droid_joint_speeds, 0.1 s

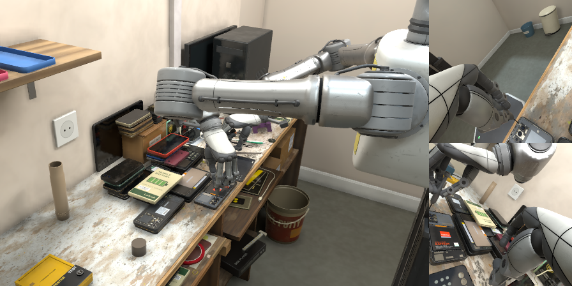R joints 44 65 -65 121 -157 26 -129, 529 -111 88, 29 30 -91, 64 64 42, 12, tips 16 31 122, 18 71 124, 7 47 80, -11 44 71. L joints 82 28 -100 79 -66 98 33, 468 84 85, -6 7 -100, 86 -50 -9, 1, tips 17 -43 134, 26 -59 136, 7 -60 135, -11 -65 130. Torso joints 712. Camera 80 967 710, 37 -81 -46, -90 -44 5

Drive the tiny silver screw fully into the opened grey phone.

[0.00, 0.00, 0.00, 0.00, 0.00, 0.00, 0.00, 0.89, 0.000, 0.000, 0.000, 0.000, 0.000, 0.000, 0.000, 0.000, 0.000, 0.000, 0.000, 0.000, 0.00, -0.02, 0.00, -0.02, 0.00, 0.00, 0.00, 1.00, 0.000, 0.000, 0.000, 0.000, 0.000, 0.000, 0.000, 0.000, 0.000, 0.000, 0.000, 0.000, 0.000]
